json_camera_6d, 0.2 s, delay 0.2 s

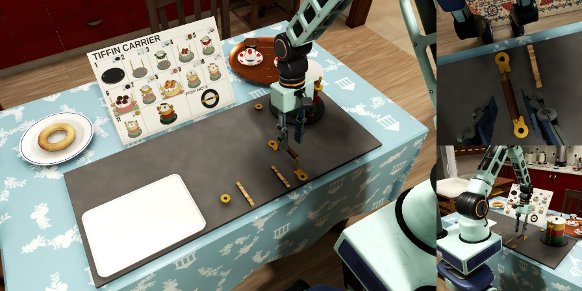R 207 -18 954, 13 77 63, -87 39 -31, 40. Base. Camera 829, -2 -65 -76
{"arm": {"position": [0.207, -0.018, 0.954], "rotation": [0.484, 0.504, -0.715, -0.866, 0.393, -0.309], "gripper": 0.040}, "base": [0.000, 0.000, 0.000]}

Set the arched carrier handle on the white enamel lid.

{"arm": {"position": [0.207, 0.002, 0.980], "rotation": [0.484, 0.505, -0.714, -0.866, 0.393, -0.309], "gripper": 0.040}, "base": [0.000, 0.000, 0.000]}
